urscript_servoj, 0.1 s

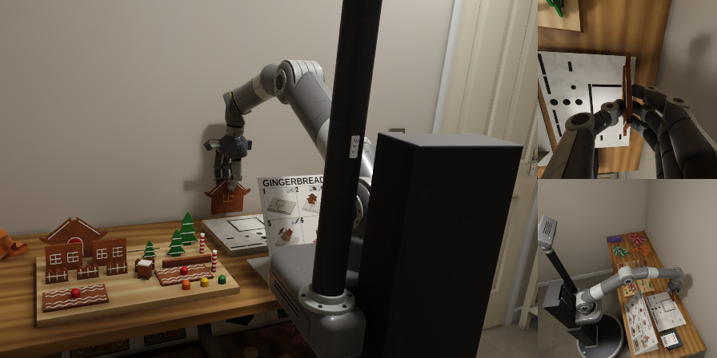R joints -6 53 -2 57 -19 75 -24, 802 71 160, 11 2 -99, 99 13 11, 2, tips 0 -13 176, 30 12 178, 0 12 178, -30 12 177. Torso joints 803. Base. Camera -630 497 594, 90 -36 -26, -35 -93 7
servoj([-0.1074, 0.9190, -0.0293, 0.9996, -0.3359, 1.3121, -0.4161])
rq_move(252)
set_thumb([0.000, -0.013, 0.176])
set_index([0.030, 0.012, 0.178])
set_middle([0.000, 0.012, 0.178])
set_ring([-0.030, 0.012, 0.177])
set_torso([0.803])
set_base([0.000, 0.000, 0.0000])

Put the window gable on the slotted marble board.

servoj([-0.0532, 0.9344, -0.0279, 0.9846, -0.3319, 1.3092, -0.4697])
rq_move(255)
set_thumb([0.000, -0.002, 0.171])
set_index([0.030, 0.007, 0.176])
set_middle([0.000, 0.007, 0.176])
set_ring([-0.030, 0.006, 0.175])
set_base([0.000, 0.000, 0.0003])
